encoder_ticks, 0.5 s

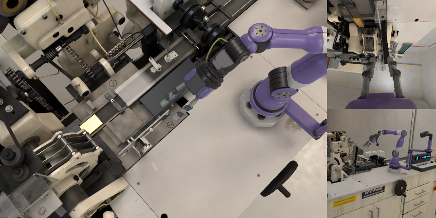R joints 45 -23 120 -31 33 -14, 301 -137 290, 75 -15 -64, 9 99 -13, 30. Camera 479 25 997, -22 -23 -95, -73 68 0
2559,1789,3416,1697,2429,1885,30

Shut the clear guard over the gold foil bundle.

2575,1881,3351,1755,2388,2044,30
